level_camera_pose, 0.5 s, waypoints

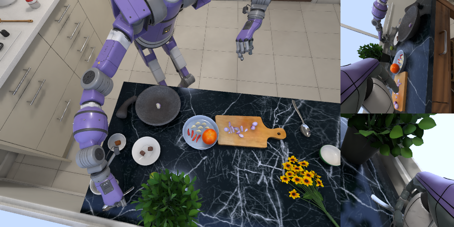R -246 730 -20, -2 97 -26, 53 -21 -82, 0, tips 18 37 105, 20 52 107, 7 44 68, -10 41 60. L 298 613 564, 27 83 -48, 79 9 61, 25, tips 15 -19 125, 15 -74 126, 6 -44 74, -10 -40 66. Camera 773, -7 91 42, 100 7 0
R438683245498597474553479418000t500500500i500500500m500500500r500500500 L575653391527583452579509561025t500500500i500500500m500500500r500500500

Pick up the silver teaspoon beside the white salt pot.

R435670248515596476520473406000t500502499i500497498
